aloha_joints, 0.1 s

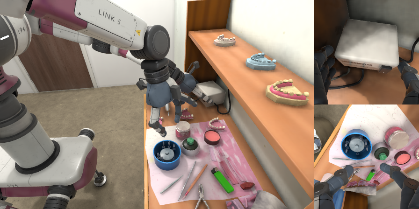R joints 127 11 36 78 -61 -53 -2, 678 -157 136, 18 -11 -98, 64 76 3, 48, tips 0 -34 145, 23 103 129, 0 32 147, -23 103 129. L joints 79 6 99 48 -158 -63 168, 831 126 50, 69 27 -67, 36 -93 0, 117, tips 0 68 145, 23 -66 147, 0 -66 147, -23 -66 147. Torso joints 168. Camera 661 -511 485, -4 79 -61, 100 0 -6
[1.375, 0.106, 1.725, 0.830, -2.752, -1.108, 2.937, 0.93, 0.000, 0.068, 0.145, 0.023, -0.066, 0.147, 0.000, -0.066, 0.147, -0.023, -0.066, 0.147, 2.218, 0.193, 0.637, 1.356, -1.059, -0.928, -0.030, 0.38, 0.000, -0.034, 0.145, 0.023, 0.103, 0.129, 0.000, 0.032, 0.147, -0.023, 0.103, 0.129, 0.168]

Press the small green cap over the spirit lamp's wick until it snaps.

[1.381, 0.070, 1.723, 0.735, -2.741, -1.052, 2.914, 0.93, 0.000, 0.069, 0.145, 0.023, -0.066, 0.147, 0.000, -0.066, 0.147, -0.023, -0.066, 0.147, 2.218, 0.193, 0.637, 1.356, -1.059, -0.928, -0.030, 0.38, 0.000, -0.033, 0.145, 0.023, 0.102, 0.129, 0.000, 0.032, 0.147, -0.023, 0.102, 0.129, 0.168]
